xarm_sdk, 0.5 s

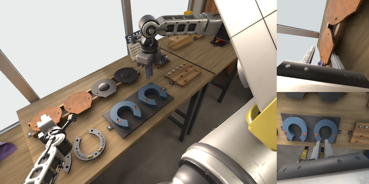R 469 -57 167, 0 0 -100, 41 -91 0, 14. L 585 399 59, 92 16 -35, -34 -6 -94, 51. Base. Camera 62 246 582, 60 -35 -72, -56 -83 -6
right.set_servo_cartesian([469.1, -56.7, 166.7, -179.9, 0.1, 23.9])
right.set_gripper_position(112)
left.set_servo_cartesian([585.1, 398.8, 59.5, -110.2, -0.1, -80.0])
left.set_gripper_position(394)
base.move(0.0, 0.0, 0.0)

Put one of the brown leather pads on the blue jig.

right.set_servo_cartesian([469.1, -56.8, 166.7, -179.9, 0.1, 23.9])
left.set_servo_cartesian([583.8, 398.1, 55.5, -110.3, -0.1, -79.9])
left.set_gripper_position(0)
base.move(-0.1, 0.0, 0.0)
